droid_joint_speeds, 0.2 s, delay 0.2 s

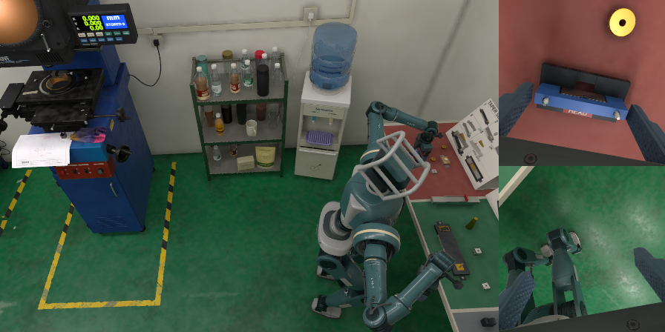R joints 12 94 26 135 -58 112 -116, 243 -332 212, 0 1 -100, -21 -98 -1, 110. L joints 50 104 -61 107 -84 78 20, 303 530 33, -1 -1 -100, 27 -96 1, 104. Torso joints 335. Base. Camera -226 -1044 1654, -18 61 -77, 97 24 -3

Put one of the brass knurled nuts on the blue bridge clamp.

[-0.01, 0.01, 0.00, 0.00, 0.00, -0.01, 0.00, 0.00, 0.07, -0.21, 0.41, -0.37, 0.00, 0.50, 0.38, 0.41, 0.000, 0.000, 0.000, 0.00]
